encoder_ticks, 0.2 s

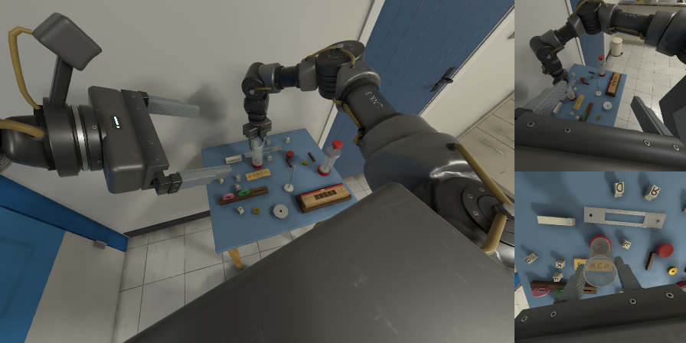R joints 94 30 -112 76 -71 8 -49, 602 -298 136, 1 0 -100, 10 -99 1, 48. L joints 110 23 -64 142 -55 -8 -53, 324 -58 498, 15 -85 -50, -97 -2 -25, 110. Torso joints 839. Camera 113 -35 677, 53 -29 -80, -47 -88 0
3121,2385,773,2912,1235,2139,1491,48,3298,2312,1324,3668,1425,1952,1441,110,839

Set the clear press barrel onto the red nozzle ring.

3105,2386,782,2907,1236,2128,1861,42,3293,2312,1323,3666,1425,1951,1436,110,841
